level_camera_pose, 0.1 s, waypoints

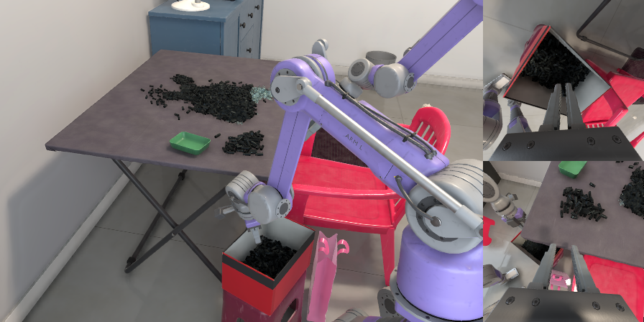R 208 591 1101, -60 80 1, 4 1 100, 30. L 74 849 930, 20 94 28, -21 -24 95, 9. Camera 1328, 2 53 85, 100 -3 0
R552648525440580501504501600030 L518712482520594528479476595009

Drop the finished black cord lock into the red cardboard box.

L520730484520594529480475595000
